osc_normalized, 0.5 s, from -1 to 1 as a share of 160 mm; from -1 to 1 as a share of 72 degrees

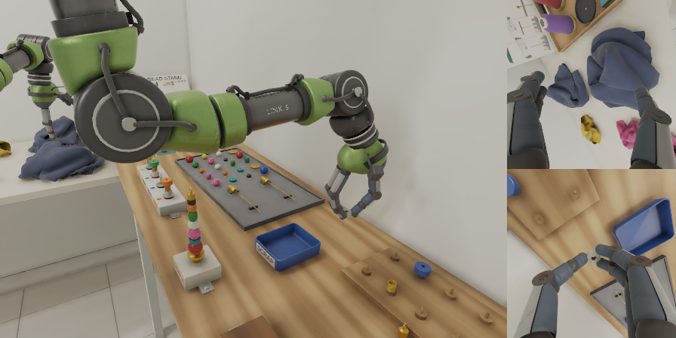R 414 -500 94, -4 8 -100, -47 88 9, 10, tips 0 -13 145, 12 14 146, -12 14 147. L 521 466 149, 49 27 -83, -80 -25 -55, 126, tips 0 75 145, 12 -74 147, -12 -74 147. Base. Camera -157 -542 419, 84 37 -40, 41 -91 1

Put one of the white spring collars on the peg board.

[-0.028, -0.503, -0.146, 0.003, 0.005, -0.063, 1.00, 0.000, -0.012, 0.006, 0.000, 0.000, 0.000, 0.000, 0.000, 0.000, 0.000, -0.003, 0.001, 0.000, 0.000, 0.000, -1.00, 0.000, 0.000, 0.000, 0.000, 0.000, 0.000, 0.000, 0.000, 0.000, 0.000, 0.000, 0.000]
